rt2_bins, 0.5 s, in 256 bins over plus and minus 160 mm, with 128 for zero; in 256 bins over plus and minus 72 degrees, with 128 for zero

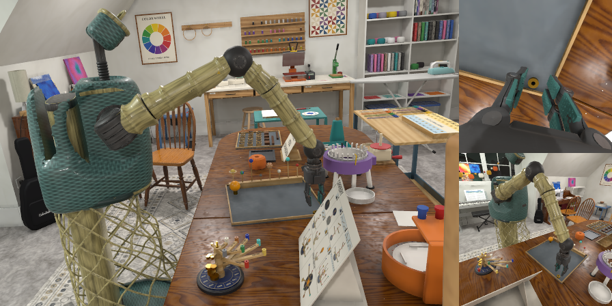R 838 -322 825, 1 0 -100, 98 -19 1, 40. Base. Camera 132 -1646 1560, 24 92 -32, 96 -27 -8

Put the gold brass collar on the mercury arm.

0 128 127 101 128 128 128 164 128 128 128
